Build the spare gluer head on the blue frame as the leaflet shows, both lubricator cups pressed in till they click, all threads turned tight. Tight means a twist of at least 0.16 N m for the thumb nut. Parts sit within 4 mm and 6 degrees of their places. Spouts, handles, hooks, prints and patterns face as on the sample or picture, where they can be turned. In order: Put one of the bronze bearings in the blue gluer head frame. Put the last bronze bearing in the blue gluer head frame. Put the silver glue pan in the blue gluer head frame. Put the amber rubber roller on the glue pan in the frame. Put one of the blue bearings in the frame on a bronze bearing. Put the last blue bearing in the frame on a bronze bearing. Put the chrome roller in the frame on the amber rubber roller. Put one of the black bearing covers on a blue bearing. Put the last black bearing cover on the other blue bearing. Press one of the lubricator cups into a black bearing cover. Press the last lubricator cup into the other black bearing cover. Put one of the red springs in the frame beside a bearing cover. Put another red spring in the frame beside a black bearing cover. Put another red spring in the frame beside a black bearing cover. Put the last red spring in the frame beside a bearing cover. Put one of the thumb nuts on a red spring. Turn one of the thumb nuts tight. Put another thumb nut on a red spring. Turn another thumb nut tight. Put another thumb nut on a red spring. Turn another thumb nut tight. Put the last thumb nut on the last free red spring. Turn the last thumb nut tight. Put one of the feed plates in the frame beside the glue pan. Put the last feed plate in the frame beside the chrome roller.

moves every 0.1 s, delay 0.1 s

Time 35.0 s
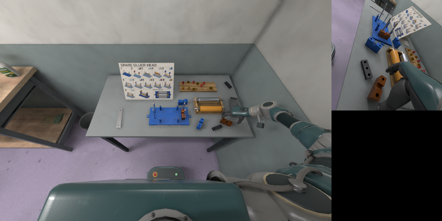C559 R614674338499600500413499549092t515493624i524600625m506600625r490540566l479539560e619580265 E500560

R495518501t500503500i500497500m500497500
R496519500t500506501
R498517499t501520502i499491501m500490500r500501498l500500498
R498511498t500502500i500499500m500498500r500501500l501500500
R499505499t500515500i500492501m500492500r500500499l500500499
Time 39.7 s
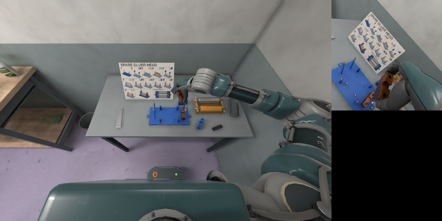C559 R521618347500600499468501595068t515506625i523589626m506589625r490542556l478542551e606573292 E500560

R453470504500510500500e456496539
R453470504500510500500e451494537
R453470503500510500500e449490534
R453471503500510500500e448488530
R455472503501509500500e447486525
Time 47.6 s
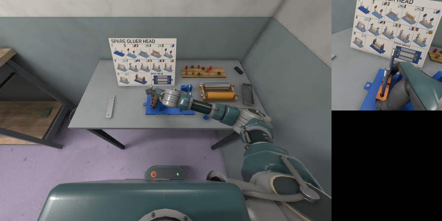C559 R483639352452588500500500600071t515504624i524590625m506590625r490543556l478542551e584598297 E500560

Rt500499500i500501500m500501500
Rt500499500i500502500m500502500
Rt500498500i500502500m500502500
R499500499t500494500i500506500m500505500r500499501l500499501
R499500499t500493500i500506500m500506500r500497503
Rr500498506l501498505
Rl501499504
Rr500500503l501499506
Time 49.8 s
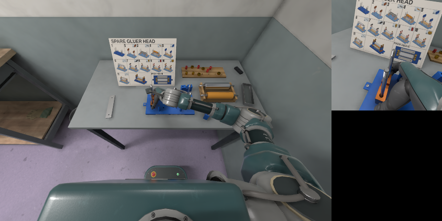C559 R483637352452588500501500600088t514495624i524598625m506598625r490540566l478539560e584598297 E500560

R499463499t501503500i500496500m500497500
R498458499t501505500i500495500m500495500e502480512
R498457498t500505500i500496500m500495500e502478513
R499457499t500504500i500497500m500498500
R501457499500501499500t500510501i500494501m500495500r500501498l501500498
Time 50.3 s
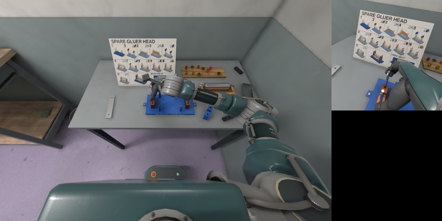C559 R483618352452588500501500600077t515501624i524593625m506593625r490540566l478539560e585590302 E500560

R506456499500505498500t500501500i500500501m500499500r500501500l501500500
R513457500500510497500t500498500i500502500r500500501
R526465502500513496500m500502500l500500501e508478505
R539477503499515496500e518481497
R549491504499517495500e524488489
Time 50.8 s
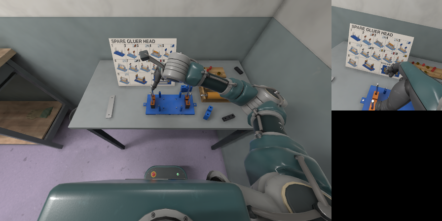C559 R492597353457590507516500599075t515502625i524592626m506592625r490540566l479539560e585580307 E500560

R552501504499517495500e525494484
R551506506499516495500e525496482
R551509506498516496500e523497481
R551510506498517496500e524496480
R551510505498517496500
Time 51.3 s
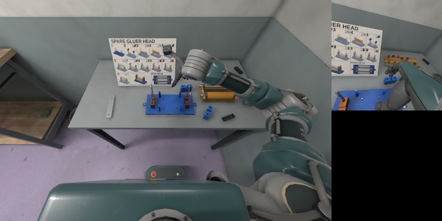C559 R519599357467593516544500590076t515502625i524592625m506592625r490540566l479539560e598576299 E500560

R551509505497516496500
R551510505497516496500
R551509506497517496500
R551509506497517496500e515494484
R551509506497516496500e514494484
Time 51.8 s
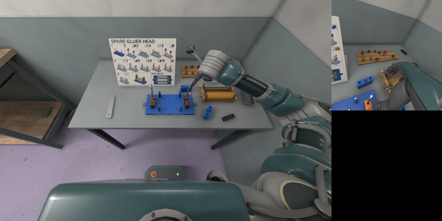C559 R547604361479596520569500572076t515502625i524592625m506592625r490540566l479539560e608574290 E500560

R552509506497516496500e511495486
R551510506496517497500e510494488
R551510506496517497500e508496490
R551509506497517497500e506496492
R552509506497516498500e505499492
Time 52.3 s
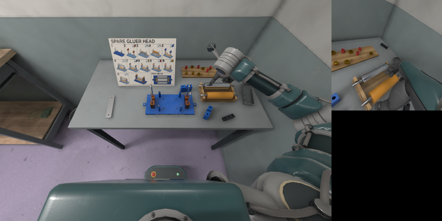C559 R574610365490598518587500549076t515502625i524592625m506592625r490540566l479539560e613571283 E500560

R551508506496516498500e503499495
R551509506496516498500e501499499
R551509507496517498500e499499502
R552509507496517498500e498500503
R552509506496517499500e496500507
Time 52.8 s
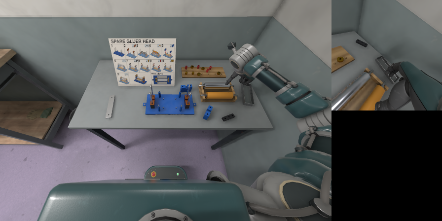C559 R602615369497599512598500521076t515502625i524592625m506592625r490540566l479539560e614570281 E500560

R551511506496516499500
R550514506496516499500
R547519506496516499500
R540528506496516500500
R532534505496516500500
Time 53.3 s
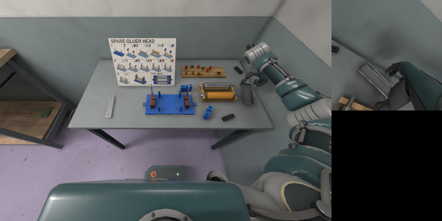C559 R631625373500600504599501488076t515502625i524592625m506592625r490540566l479539560e608572289 E500560

R520532502497512500500
R509525500498508499500
R502514499
hold
hold
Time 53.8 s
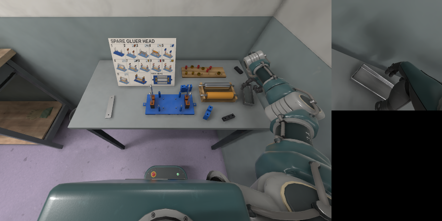C559 R637636373500600500597500475076t515502625i524592625m506592625r490540566l479539560e600576296 E500560

hold
hold
hold
R498498499
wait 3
R501502498500501500500
R503506498
R505512498
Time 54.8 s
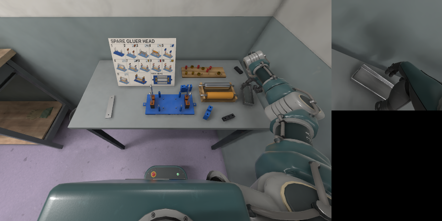C559 R637636374500600500597500475076t515502625i524592625m506592625r490540566l479539560e600576297 E500560

R505515498501501500500t500501500i500497500m500497500
R503516498t500503500i500495500m500496500
R501515498i500496500m500496500
R499511499500500500500t500501500i500499500m500499500
R499505499t500509500i500495500m500495500r500500498l500500499
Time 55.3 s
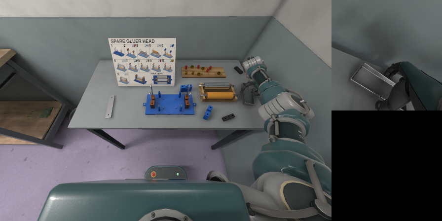C559 R640644373500600501596500474069t515504625i524588625m506589625r490540566l479539560e597578298 E500560

R499501499t500500499i500499500m500499500r500500499l501500500
Rt500510500i500495500m500495500r500500499l500500499
Rt500497500i500502500m500502500r500500501l500500501
Rt500501500i500498500m500498500
Rt500503500i500495500m500495500
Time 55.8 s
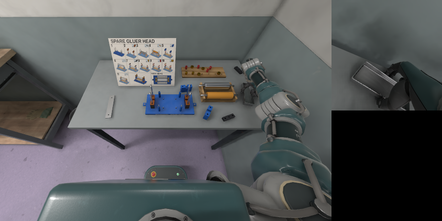C559 R640645374500600501596500474059t515511625i524584625m506585625r490540565l479539559e596579299 E500560

Rt500504500i500495500m500495500
Rt500504500i500499500m500495500
Rt500505500i500498500m500498500l500500499
Rt501515498i499493499m500494498r500500498l500500498
Rt501525496i499488499m500489498r500500497l501500497
Rt502526495i499487498m500488497r500500497
Rt502527495i499485498m499486497r500500497l501501497
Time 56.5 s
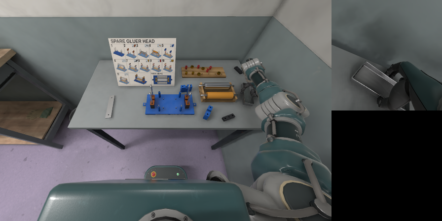C559 R640646374500600501596500474053t515513624i524581625m506581625r490540564l479539558e596579299 E500560

Rr500500497
Rr500500497l500500498
Rm500486497r500500497l500500498
hold
Rr500501497l500501498
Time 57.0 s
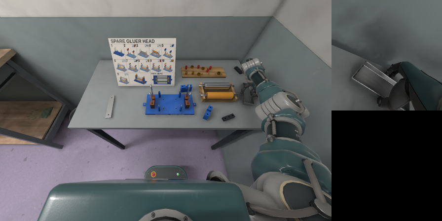C559 R640646374500600501596500474053t515513625i524580625m506581625r490540559l479540554e596579299 E500560

hold
R499498497
Ri499486498r499501499l500501499
hold
hold
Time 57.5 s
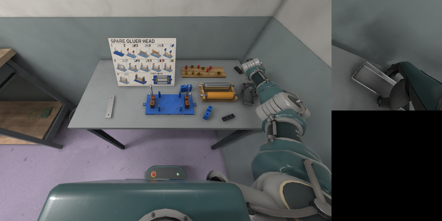C559 R640646373500600501596500474053t515513625i524580625m506581625r490541557l478541552e596579299 E500560

R498492498500499500500r500502499
R498484498500498500500
R499470498500494500500e515487491
R499458498500490500500e521482486
R499449498500487500500e523480483
R498446498500485500500e521481483
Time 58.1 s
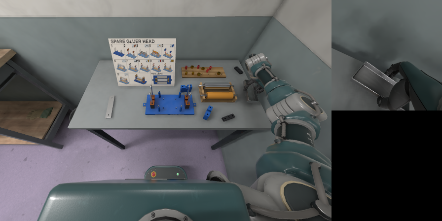C559 R640635373500600501598500482053t515513625i524580625m506581625r490543556l478542551e603575294 E500560

R498445499500484500500e518480485
R497444499500484500500
R492446498500485500500
R485449497500485500500
R474456495500484500500
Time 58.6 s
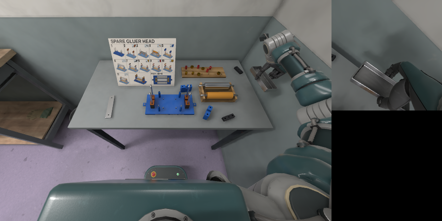C559 R638608373500600501600500509053t515513625i524580625m506581625r490543556l478542551e612565286 E500560

R465463494501484500500
R456476492500484500500
R450486492500484500500e505496492
R447495492500484501500
R446498491500484501500
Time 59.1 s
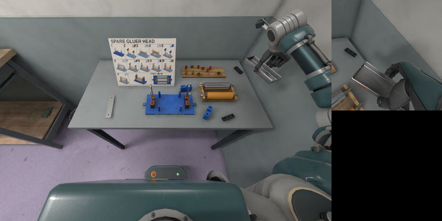C559 R620592370501600501593499537053t515513625i524580625m506581625r490543556l478542551e617561280 E500560

R446502491499485500500
R446502491500485500500
R446502491500484501500
R446501491500484501500e497502505
R446501492500484500500e494501510
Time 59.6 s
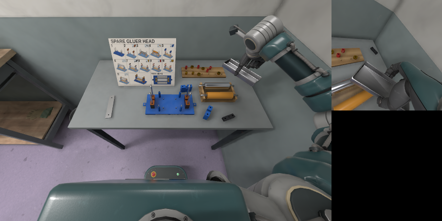C559 R589593365500600501577500564053t515513625i524580625m506581625r490543556l478542551e616563281 E500560

R446501492500484500500
R446501491499484500500
R446502491499484500500
R446502491500484500500
R446502491500485501500t501527494
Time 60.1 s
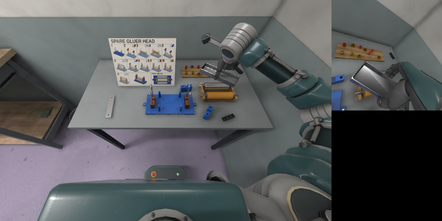C559 R565594361500600500557500582053t515513625i524580625m506581625r490543556l478542551e612564287 E500560

R446501491500485501500e484503519
R446501491500484500500
R446501491500484500500
R446502491500484500500
R447503492500484500500
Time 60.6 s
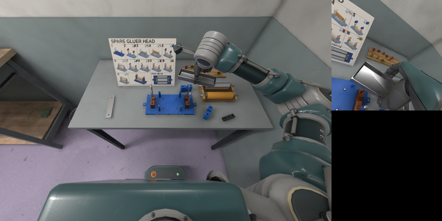C559 R537595356500600500532500595053t515513624i524580625m506581625r490543556l478542551e602567298 E500560

R448506492500484500500e476505519
R452512492500485501500e478507515
R458519493500487501500e480510511
R472527495500490500500
R486532497500494500500
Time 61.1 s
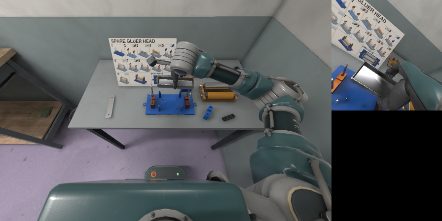C559 R512601353500600500505500600053t515513624i524580625m506581625r490543556l478542551e590571307 E500560

R496533498
R499534498
R499533499
R499532499
R499525499e502509494
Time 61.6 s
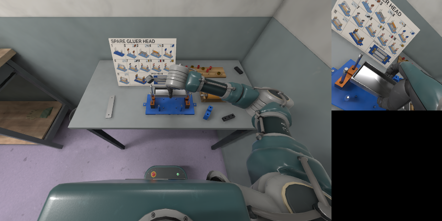C559 R508619352500600500500500600053t515513624i524580625m506581625r490543556l478542551e588580305 E500560

R500518499e502505496
R500509499
R499503499
hold
hold
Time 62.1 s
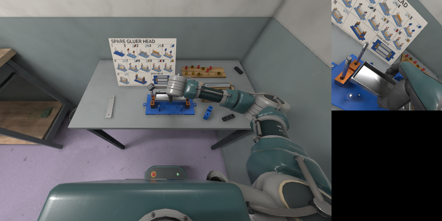C559 R509628352500600500500500600053t515513624i524580625m506581625r490543556l478542551e589584303 E500560

hold
hold
hold
R499499500
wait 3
R499503499
R498507499501500500500
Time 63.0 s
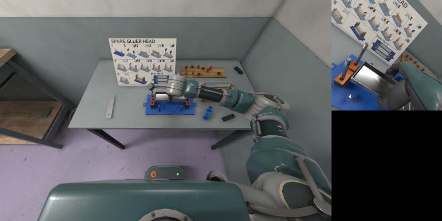C559 R509627352500600500500500600053t515513624i524580625m506581625r490543556l478542551e589584303 E500560

R498511498501500499500
R498512498501500499500
R498514499
R498515499501501500500
R499515499
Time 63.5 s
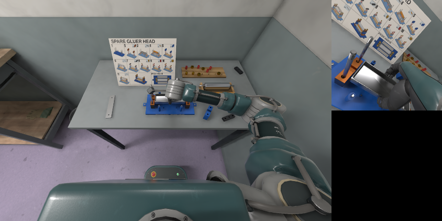C559 R508633352500600501500499600053t515513624i524580625m506581625r490543556l478542551e588586302 E500560

R499513499
R499508500
R499504499
R499503499
R499504499
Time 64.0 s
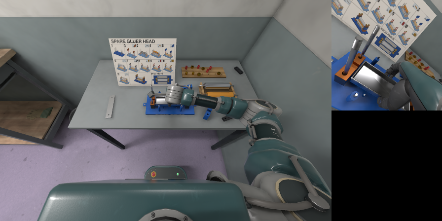C559 R508639353500600502501498600053t515513624i524580625m506581625r490543556l478542551e587590301 E500560

R499504499
R499504499
hold
hold
R499499499
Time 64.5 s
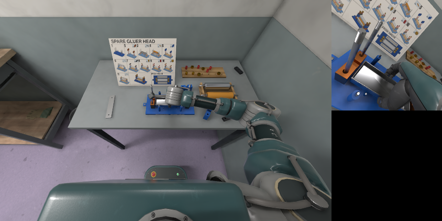C559 R508642353500600502501498600053t515513624i524580625m506581625r490543556l478542551e587591300 E500560

hold
hold
R499500499
Re501497502
R499501499
R500501499t502521497i499490499m500490498
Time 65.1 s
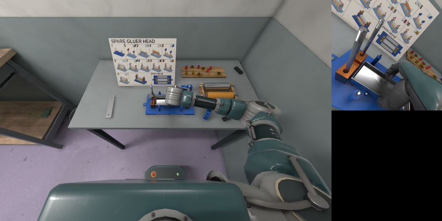C559 R508642352500600502501498600053t515513624i524580625m506581625r490543556l478542551e587590300 E500560

Rt500507500i500497500m500496500
Rt500499500i500501500m500501500
Rt500499500i500501500m500501500
Rt500499500i500502500m500502500
Rt500498500i500502500m500502500
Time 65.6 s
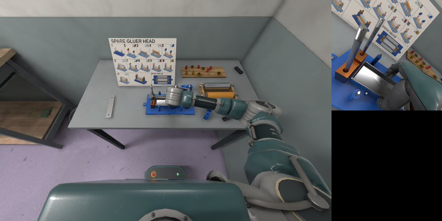C559 R508642352500600502501498600057t515510624i524582625m507583626r490543556l478542551e587590301 E500560

Rt500494500i500505500m500505500r500499501l500499501
Rt500493500i500507500m500507500r500499502l500498504
Rm500505500r500498506l500499503
Rt500498500r500499504l501498503
Rr500497504l501499504
Rr500498503
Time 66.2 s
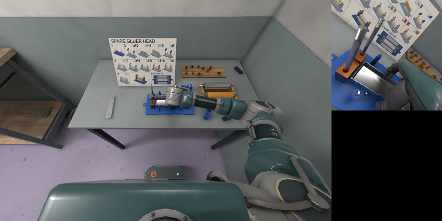C559 R508642352500600502501498600072t515503624i524590625m507590626r490541561l478539555e587590301 E500560

Rr500499503l500501503
Rl500500502
hold
R499498499r500501501
R499491499r500501501
R499482499r500501501
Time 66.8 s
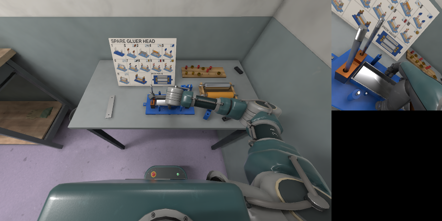C559 R508642352500600502501498600072t515503624i524590625m507590626r490539565l478539560e587590301 E500560

R499470499
R499462499t500503500i500497500m500497500
R499457500t500505500i500495500m500496500e502480509
R499457499t500501500i500499500m500499500e501478510
R499456499t500507500i500496500m500496499r500500499l501500499
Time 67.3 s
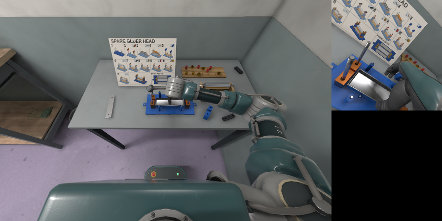C559 R508627352500600502501498600067t515506624i524587625m507587626r490540566l478539560e588584304 E500560

R500458499t500502500i500499500m500499500r500500501l501500500
R507459500t500508500i499495500m500496500r500500499l500500499
R517463501t500499500i500501500m500501500r500500501l500500501
R532475503i500501500m500501500
R545488504e536487475
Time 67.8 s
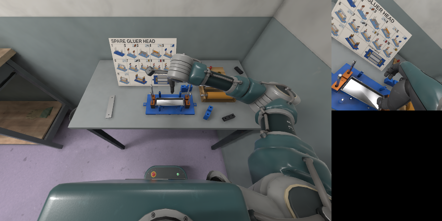C559 R512605353500600502501498600057t515512625i523583625m507584625r490540565l479539559e591574306 E500560

R552499505e540490467
R554504505e538492463
R553508505499499500500e535495461
R553509506e530494462
R553509506e527490463
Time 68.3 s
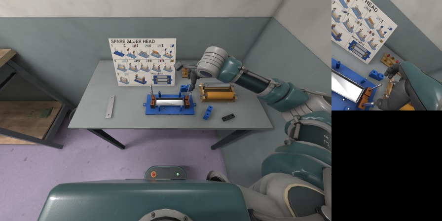C559 R537604356500600501500499600061t515509625i524585625m507585625r490540566l479539560e609569290 E500560

R553509505
R553509505
R553510505
R552513505
R550518505500501500500
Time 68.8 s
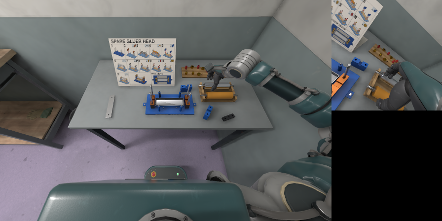C559 R568610360500600501500499600061t515509624i524585625m507585625r490540566l479539560e622564269 E500560

R543527504
R534534503500500500500
R521533502
R510526501
R502514499
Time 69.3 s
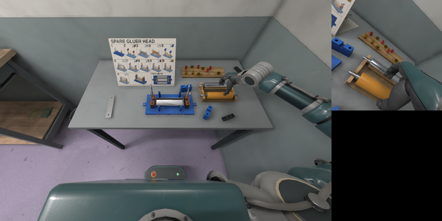C559 R586624362499600500501500600061t515509624i524585625m507585625r490540566l479539560e623565264 E500560

hold
hold
R499499499
R499500500
R499504502
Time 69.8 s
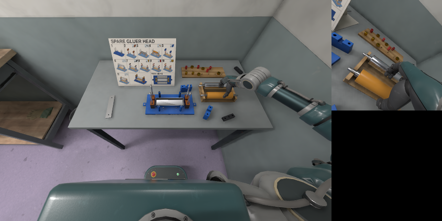C559 R587627362500600501501499600061t515509624i524585625m507585625r490540566l479539560e623565264 E500560

R500508504
R501515505500499500500
R501520505t500503500i500497500m500497500
R500522503t500504500i500498500m500498500r500500499l500500499
R499521501t501518498i499491499m499491498r500500497l500500498
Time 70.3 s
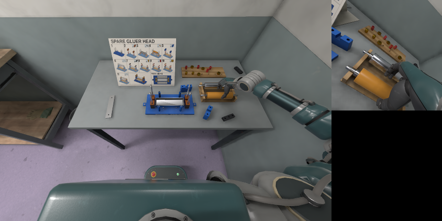C559 R588636365499600500500500600057t515511625i524583625m507584625r490540566l479539560e622569267 E500560

R499515499t500501500i500499500m500499500r500500499l500500499
R498509498t500497500i501500500m500500501r500500501l500500501e499500503
R499503499t500493501m500502501
Rt500497500
Rt500499500
